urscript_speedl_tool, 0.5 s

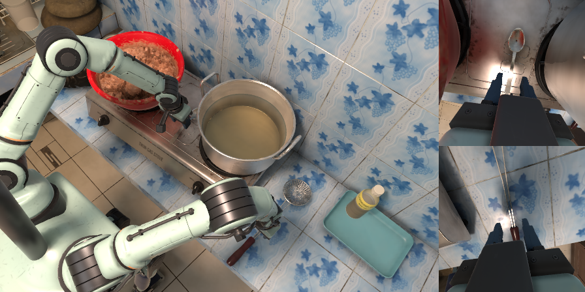R 192 1102 319, 8 99 8, 71 -1 -71, 44. L -79 1004 663, 13 98 17, 83 -1 -56, 40. Camera 1169, 5 87 49, 100 -5 0

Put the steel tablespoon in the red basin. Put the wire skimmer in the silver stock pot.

speedl(in_tool([-0.006, 0.001, 0.067, 0.00, 0.00, 0.00]), a=5) # right
rq_move(136) # right
speedl(in_tool([-0.004, -0.002, 0.068, 0.01, -0.03, -0.02]), a=5) # left
rq_move(148) # left
